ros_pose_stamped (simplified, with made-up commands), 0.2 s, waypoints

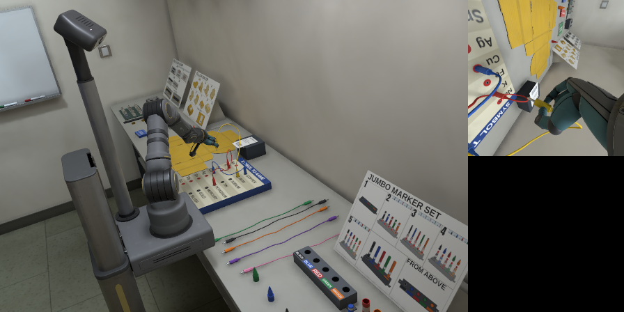R 429 463 179, 77 -12 -63, 14 99 -1, 2, tips 15 28 90, 16 47 92, 6 38 53. Base. Camera -114 -1189 981, 31 84 -45, 90 -41 -14
pose: {position: {x: 0.4293, y: 0.4631, z: 0.1792}, orientation: {x: 0.063, y: 0.901, z: -0.035, w: 0.427}}
gripper: {position: 0.0018}
thumb: {thumb_x: 0.0154, thumb_y: 0.0282, thumb_z: 0.0899}
index: {index_x: 0.0156, index_y: 0.0473, index_z: 0.0916}
middle: {middle_x: 0.0056, middle_y: 0.0380, middle_z: 0.0529}
base: {forward: 0.0000, left: 0.0000, turn_left: 0.000}

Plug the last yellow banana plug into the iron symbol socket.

pose: {position: {x: 0.4291, y: 0.4650, z: 0.1162}, orientation: {x: 0.072, y: 0.888, z: -0.040, w: 0.453}}
gripper: {position: 0.0002}
thumb: {thumb_x: 0.0170, thumb_y: 0.0424, thumb_z: 0.0826}
index: {index_x: 0.0183, index_y: 0.0340, index_z: 0.0828}
middle: {middle_x: 0.0056, middle_y: 0.0375, middle_z: 0.0532}
